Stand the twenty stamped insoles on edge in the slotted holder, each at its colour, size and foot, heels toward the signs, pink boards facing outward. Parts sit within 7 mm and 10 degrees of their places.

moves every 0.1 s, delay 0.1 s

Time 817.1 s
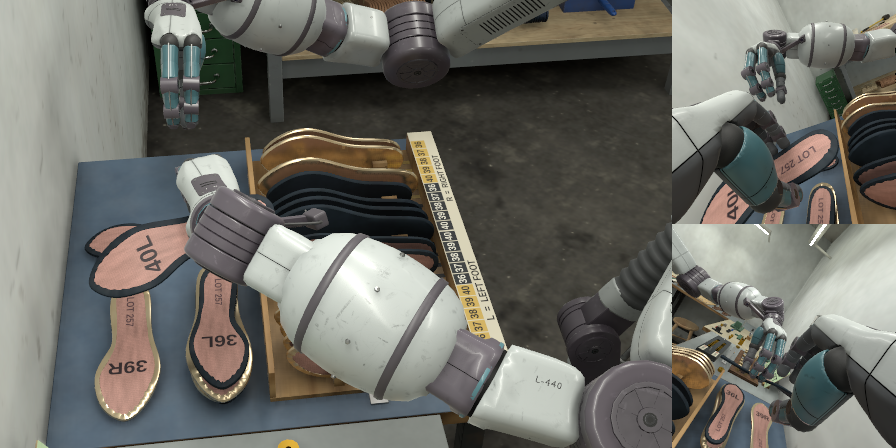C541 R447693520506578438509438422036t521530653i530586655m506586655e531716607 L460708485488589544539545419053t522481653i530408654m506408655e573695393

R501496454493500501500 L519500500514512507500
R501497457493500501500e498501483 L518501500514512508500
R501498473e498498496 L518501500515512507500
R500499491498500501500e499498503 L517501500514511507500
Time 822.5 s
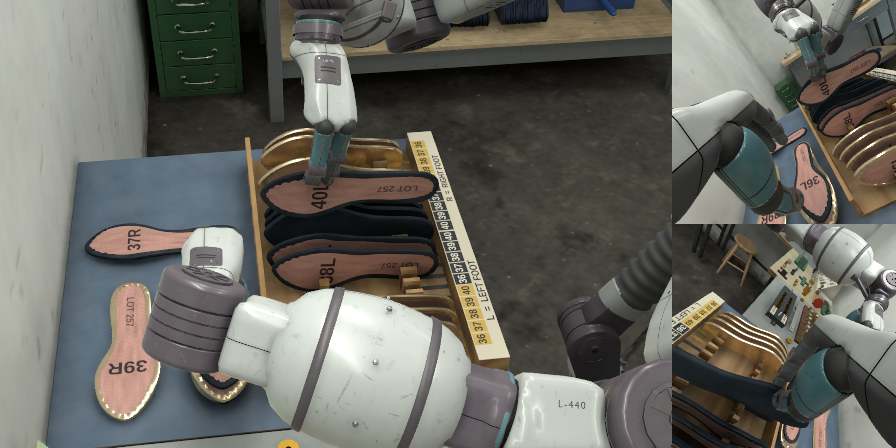C541 R494704506486599495513497401003t521543653i530565655m506567654e531709623 L466707448496594534512534407067t522486653i529399655m506399654e575686387

R510513500494505511500
R510522501495504509500
R505525501
R500525501
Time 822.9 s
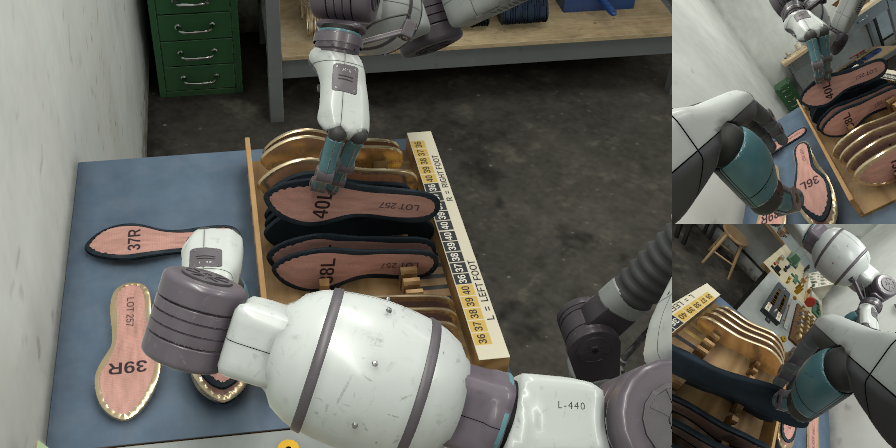C541 R496708506476597490508492401003t521543653i530565655m506567654e537714628 L466707448496594534512534407066t522486653i529399655m506399654e575687387

R499521500
R499515500500499500500
R500512500499498500500
R501512500
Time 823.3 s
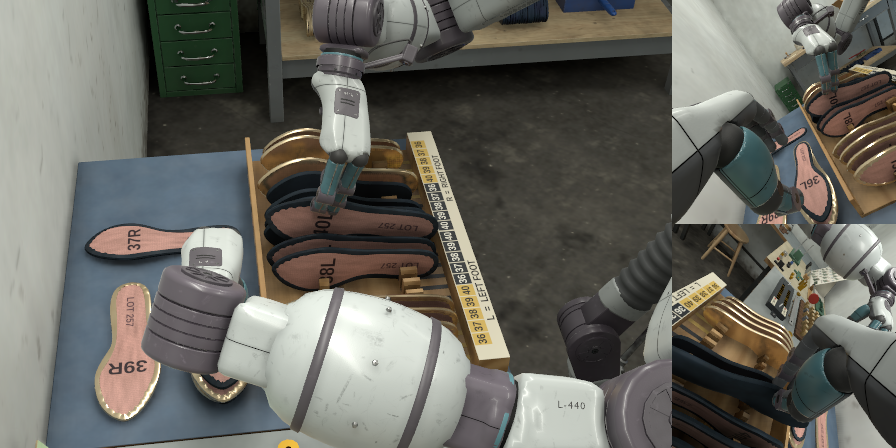C541 R496717506475596490509492401003t521543653i530565655m506567654e542717630 L466708448496594534512534407066t522485653i529399655m506399654e575686387

R501513500
R500513500
R500513500
R500509500
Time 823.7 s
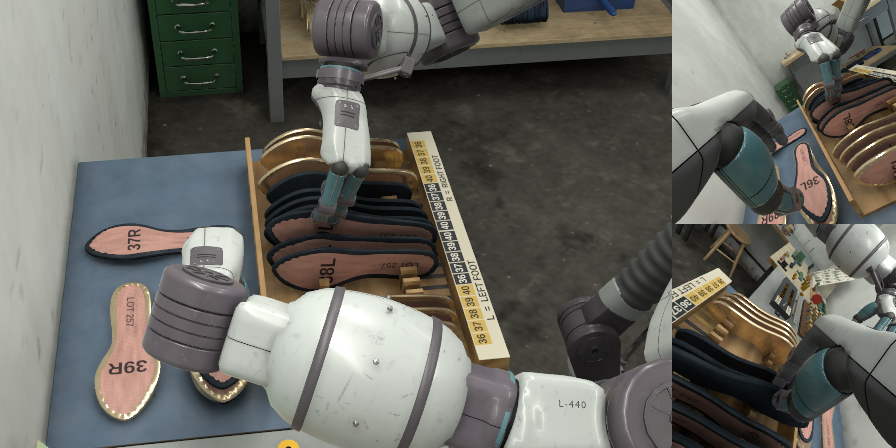C541 R496722506476596489510491401003t521543653i530565655m506567654e545719631 L466707448495594534512534407066t522485653i529399655m506399654e575686387

hold
hold
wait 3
Rm501494497
hold
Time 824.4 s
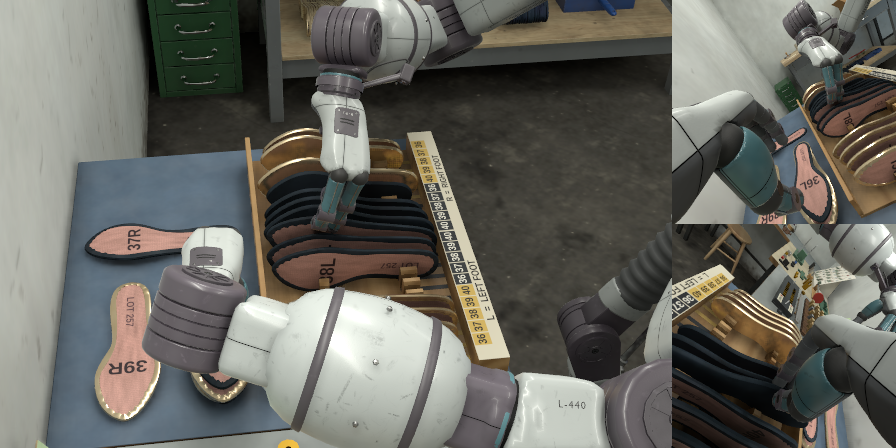C541 R496725506476596489510491401003t521543653i530565655m506567654e546720632 L466707448496594534512534407066t522485653i529399655m506399654e575686387

hold
Rt502508498i500494498m500497499 L498503507499492498500t500503500i500496500m500496500
R499500501t499500500i500500501m499500500 L497506514497485497500t500507500i500493500m500492500
Rt500499500m500501500 L497507517496482496500t500507500i500492500m500492500
Ri500501500m500501500 L496505517496481496500
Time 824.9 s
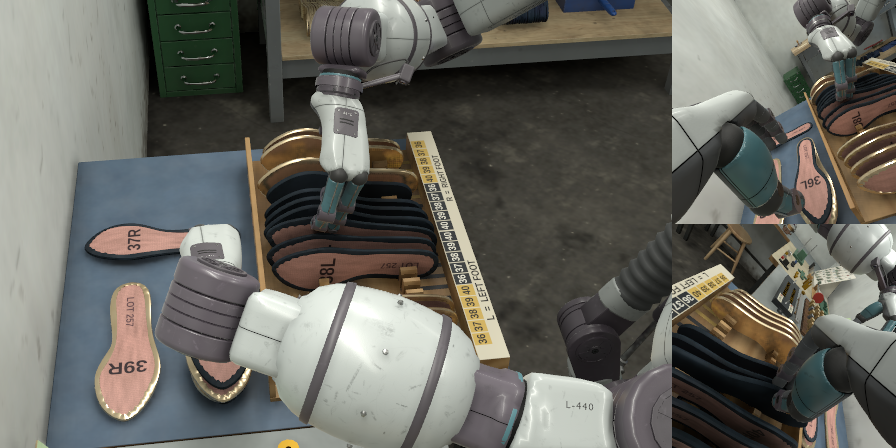C541 R496725507476596489510491401005t521542653i530566656m506568654e546720632 L465709451494595531525531408076t522490653i530394655m506394654e577687386

Rt500500499m500501500 L495506517497481496500
Rt500499500i500501500m500502500 L495507517497481497500t500501500e508496493
Rt500496500i500505499m500505500 L496507516497481497500
R500497499t501492500i500512499m500509500 L496507517496481497500
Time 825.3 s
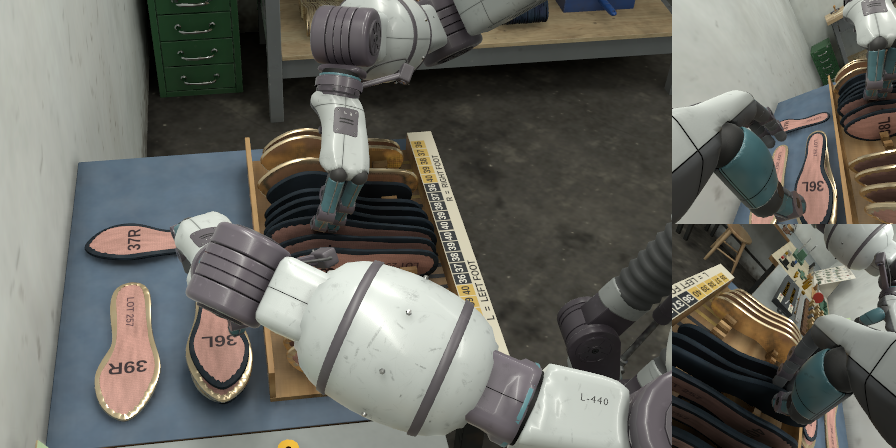C541 R496725507476596489510491401008t520540653i530567656m506570654e546720632 L463712458493597524551524417082t522493653i530391655m506391654e580686384

R501484500t501490500i500514499m500511500 L496507517496481497500
R498471500t501490500i500514500m500512500 L495506517496481497500
R487463502497499498500i500509500 L495506517497482497500
R474464503493498495500t500498500 L495507517497482497500
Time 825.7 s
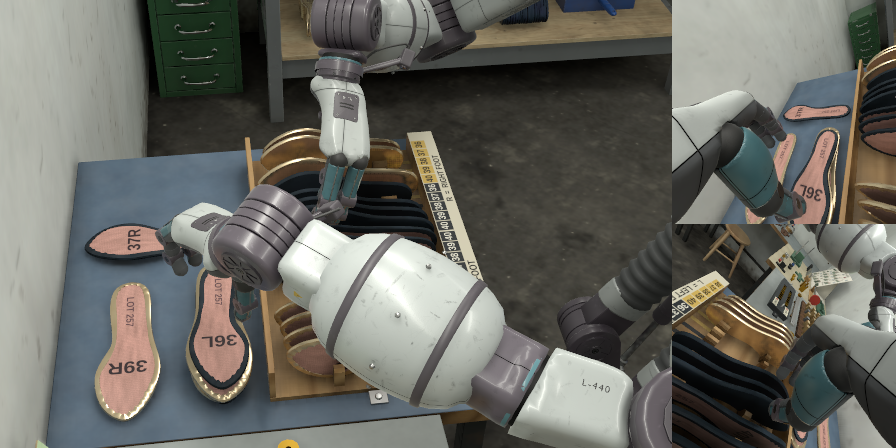C541 R496717507476596488510491401034t522529653i530583655m506583654e543718631 L461715464493598517572516433082t522493653i530391655m506391654e580685383

R460470505488497493500 L495507517496481497500
R450478506485496492500t500502500e492498489 L495507518496481497500
R446483507484496491500 L495507518496482497500
R446484507484497491500 L495507517496482496500
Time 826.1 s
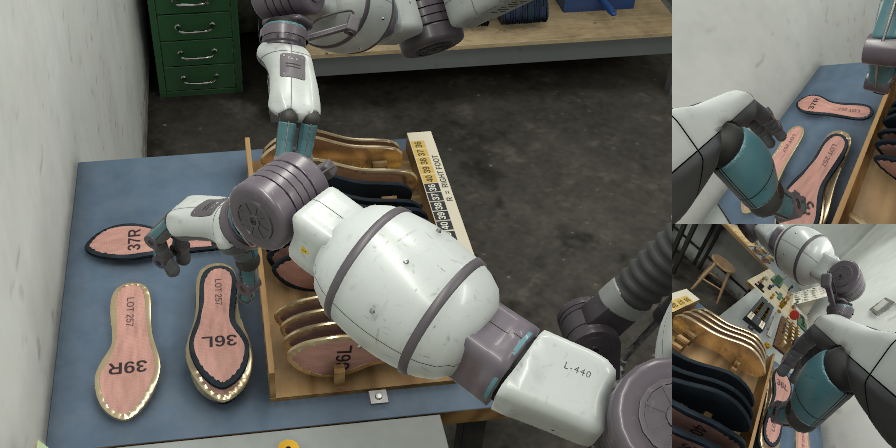C541 R479705507487595471513473405037t522529653i530586655m506586654e537714628 L459718471495599511588510454082t522493653i530391655m506391654e576686386

R446483506484497491500 L495507516496482496500
R446484506484497492500 L494506517496482497500e480505518
R446484506484497492500 L494506517496482497500
R451485505485497492500 L495508517496481496500
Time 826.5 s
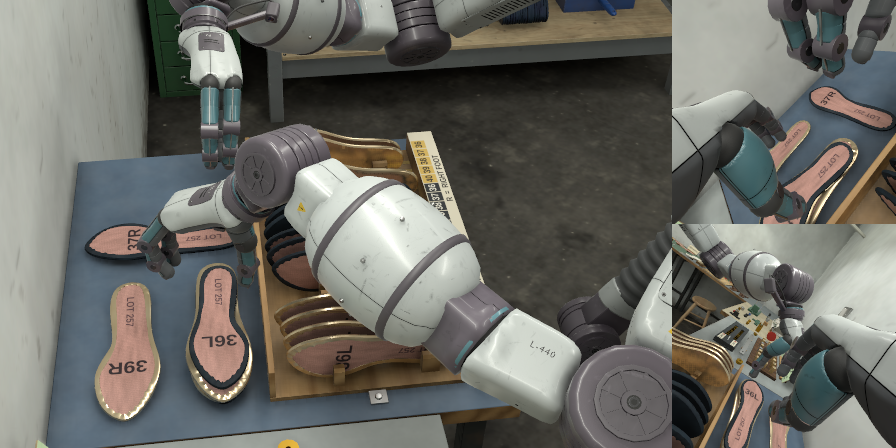C541 R458697508502586450513450414036t522530653i530586655m506586654e531712618 L456720478498600505597503478082t522493653i530391655m506391654e569689392

R469490503491498495500 L495511517496481496500
R488497501497500499500 L495514516496483496500
L498522512496487497500
L500528508497492499500
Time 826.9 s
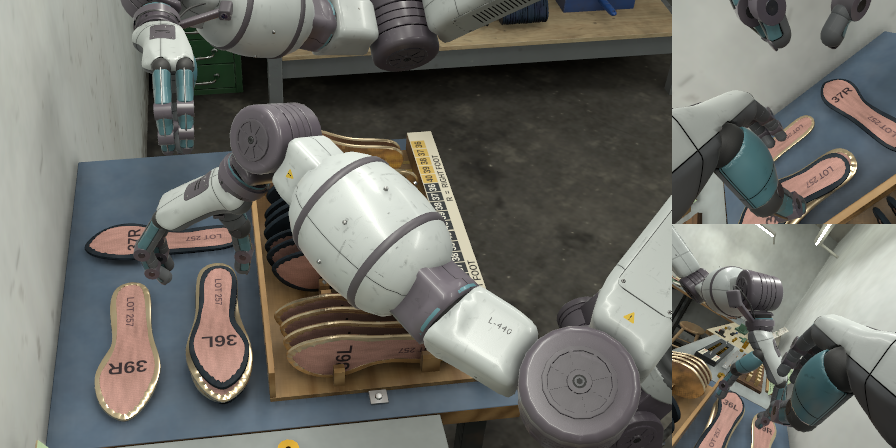C541 R447694509509580440511440421036t522530653i530586655m506586654e526709610 L454725484504600502600496503082t522493653i530391655m506391654e560693402

L500522504498496500500
L500510501
L500500499500500500500
hold
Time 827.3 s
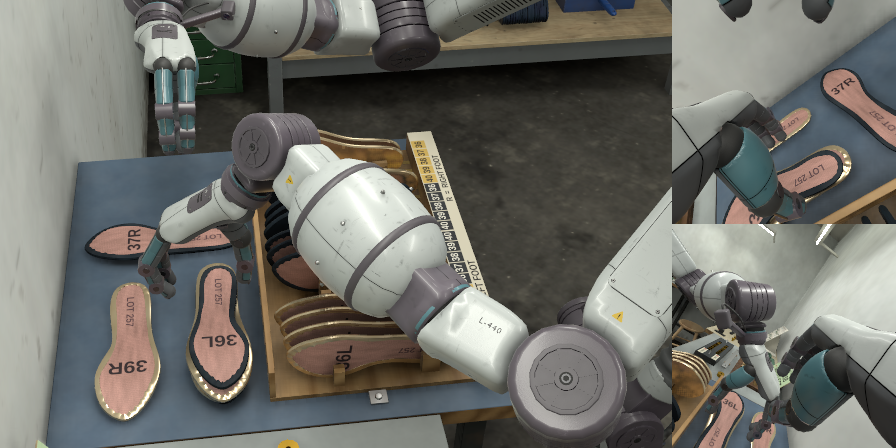C541 R447694509509580441511440421036t522530653i530586655m506586654e526709610 L454732485504600500600496509082t522493653i530391655m506391654e559697406

L500499500
hold
L500502500
L500504499
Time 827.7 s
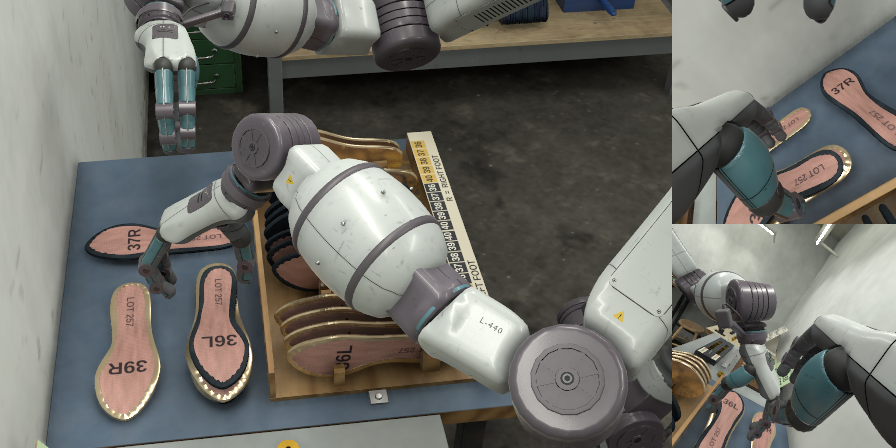C541 R447694509508580441511440421036t522530653i530586655m506586654e526709610 L454732485504600500600496509082t522493653i530391655m506391654e559697406

L501511499
L501519499e505505498
L501525500e506506499
L500522500
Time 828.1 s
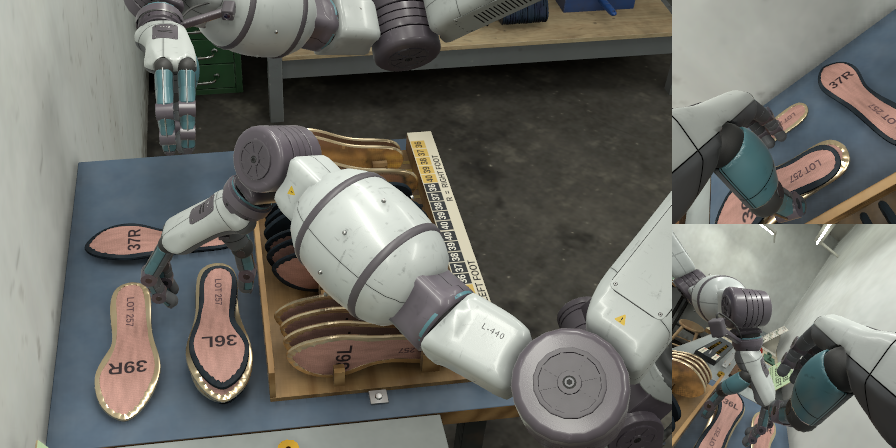C541 R447694509509580441511440421036t522530653i530586655m506586654e526709610 L454738485504600500600496509082t522493653i530391655m506391654e560698406

L500515500
hold
hold
hold
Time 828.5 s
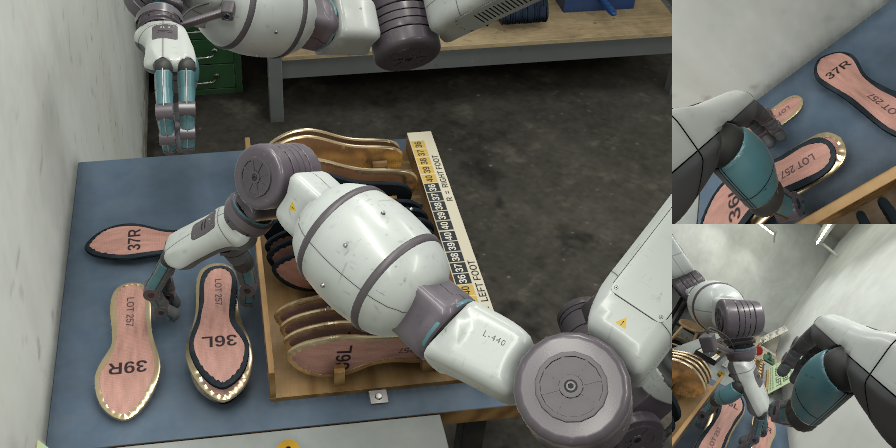C541 R447694509509580441511440421036t522530653i530586655m506586654e526709610 L454743485505600500600495509082t522493653i530391655m506391654e562700407

L500500500
Lt500498500i500501500m500502500
Lt500494500i500505500m500505500
hold
L500500500500500501500t500495500i500505500m500505500
L501499500500500502500t500496500i500505500m500505500
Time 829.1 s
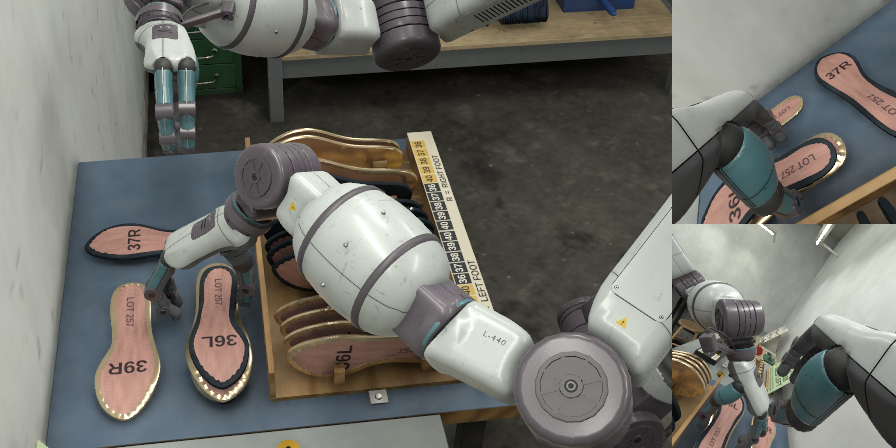C541 R447694509508580441511440421036t522530653i530586655m506586654e526709610 L454743485504600500600496509074t522489653i529395655m506395654e562700407

L502499500500500503500t500496500i500505500m500505500
L502499500500500503500t500496500i500505500m500505500
L502500500500501503500t500496500i500505500m500505500
Lt500501500i500505500m500505500
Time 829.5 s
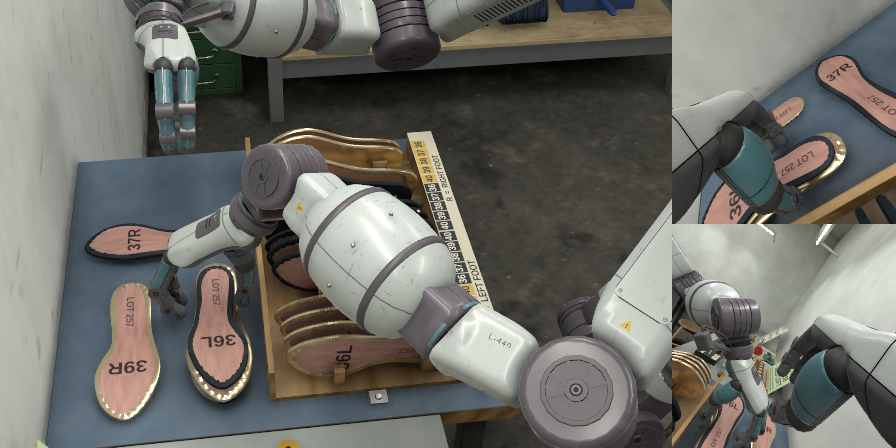C541 R447694509509580441511440421036t522530653i530586655m506586654e526709610 L455743485501600500600499509064t522484653i529401655m506401654e563701406

L501500501500500502500i500505500m500505500
L501499501500500503500i500505500m500505500
L502499500500500503500i500505500m500505500
L501499499500500502500i500505500m500504500
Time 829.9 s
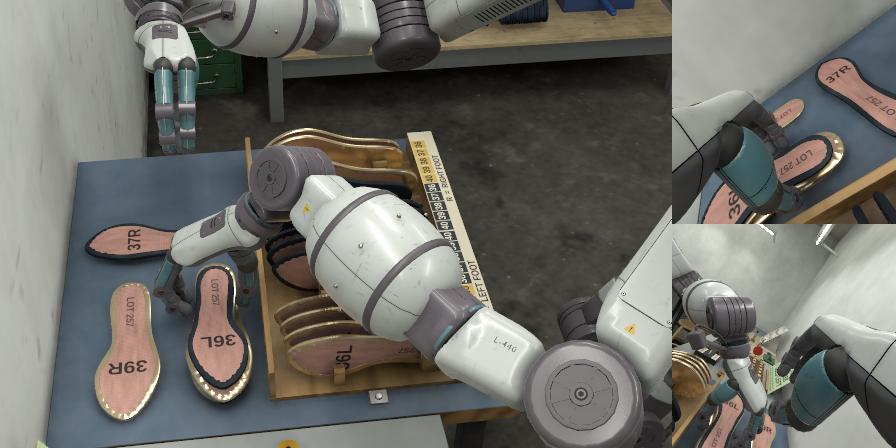C541 R447694509509580441511440421036t522530653i530586655m506586654e526709610 L455743485497600499600503508058t522485653i529407655m506407654e564701405

L501500500500500502500i500505500m500504500
L501500500i501505500m500504500
Li501506500m500504500
L501499500i500506500m500499500
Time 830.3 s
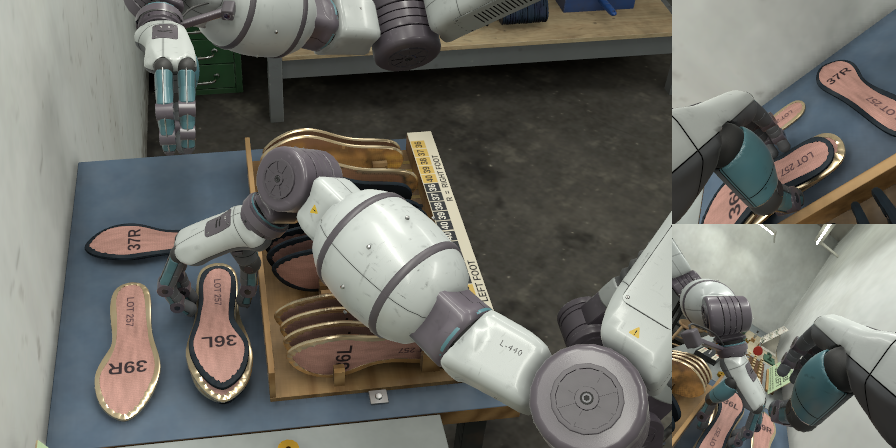C541 R447694509509580441511440421036t522530653i530586655m506586654e526709610 L456742485494600499600506508052t522485653i530413655m506412654e566702404

Lt500497500i500501500m499500500
L501498500t500488499i500504498m500502499
L499488500t501480498i500509497m500506499
L498475500t501476497i499514496m500507498
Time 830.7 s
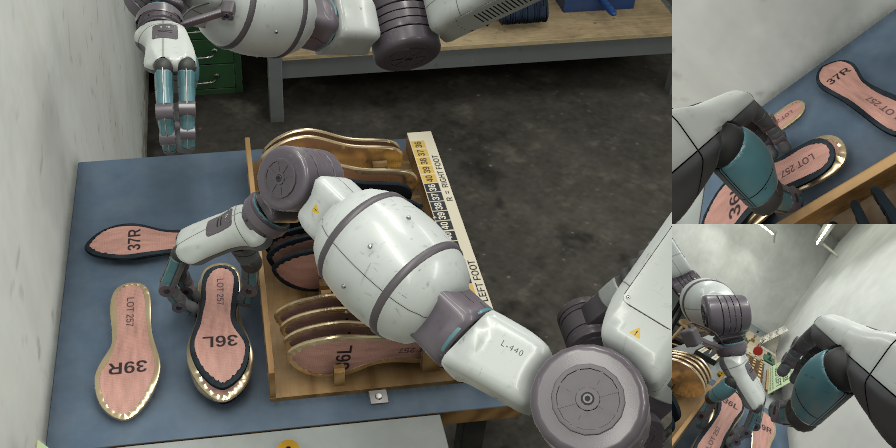C541 R447694509509580441511440421036t522530653i530586655m506586654e526709610 L456742485495600499600506508050t522484653i530415655m506413654e566702404

L497461499e490484496
L499455499500502500500t502477497i499516496m500508498e489480494
L501459499501509500500e495480489
L503470499502515500500e503483485
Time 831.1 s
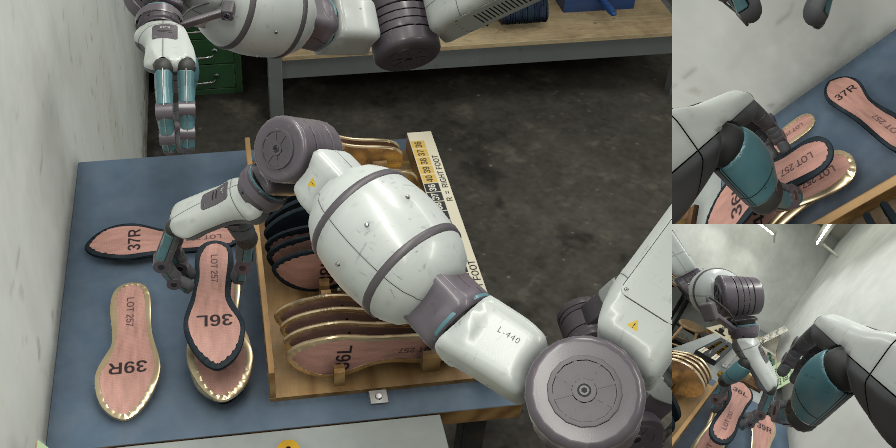C541 R447694509509580441511440421036t522530653i530586655m506586654e526709610 L455728485494600499600506507047t521482653i529416654m506414654e563696402

L505479498503518501500
R500500503 L506485498503519501500
R498500521 L506490498503520500500
R495499542499500500500 L505491498503519500500
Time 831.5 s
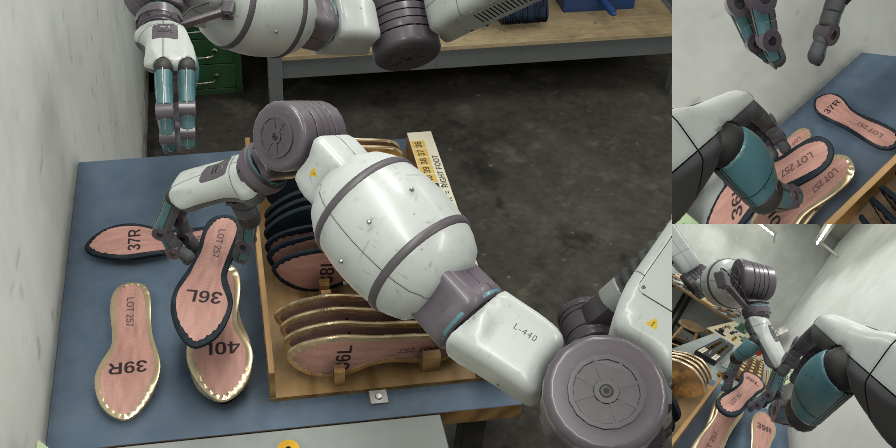C541 R447694509509580441511440421036t522530653i530586655m506586654e526709610 L457718485493600503598507484047t522483653i529416654m506415654e565690396

R493498554498501500500 L505492499503519501500
R495499555497501500500 L505493500504519501500
R495498554 L506494498504519501500
R495499552498500500500 L506494497504519502500
